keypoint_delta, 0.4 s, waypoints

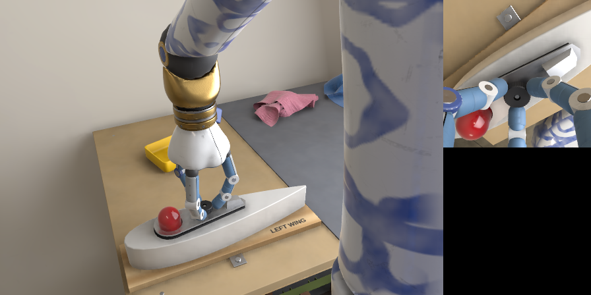R -47 377 448, 0 100 0, 72 0 -70, 23, tips 0 -19 147, 17 10 147, -17 10 147. Base. Camera 1306, -3 52 85, 100 5 0

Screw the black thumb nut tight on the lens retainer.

R500495500481499473518499527t500496499i504501500m497502499 B500500500
